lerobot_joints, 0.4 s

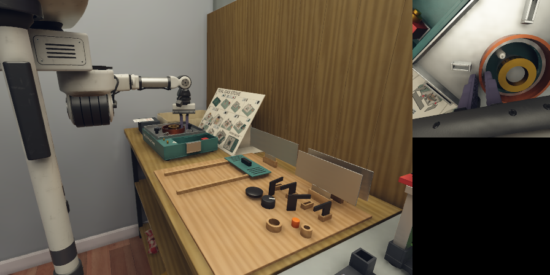R joints -79 97 90 95 83 89 106, 695 278 936, -1 -1 -100, -85 53 0, 14. Torso joints 638. Base. Camera 139 -685 1217, 56 78 -29, 81 -58 1
{"j1.pos": -79.3, "j2.pos": 96.8, "j3.pos": 90.3, "j4.pos": 95.1, "j5.pos": 82.5, "j6.pos": 89.3, "j7.pos": 106.2, "grip.pos": 13, "t1.pos": 637.9, "forward.pos": 0.0, "left.pos": 0.0, "turn_left.pos": 0.0}

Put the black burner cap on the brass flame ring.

{"j1.pos": -79.0, "j2.pos": 99.7, "j3.pos": 87.3, "j4.pos": 98.9, "j5.pos": 79.3, "j6.pos": 91.4, "j7.pos": 100.8, "grip.pos": 49, "t1.pos": 637.9, "forward.pos": -0.2, "left.pos": 0.2, "turn_left.pos": 0.0}
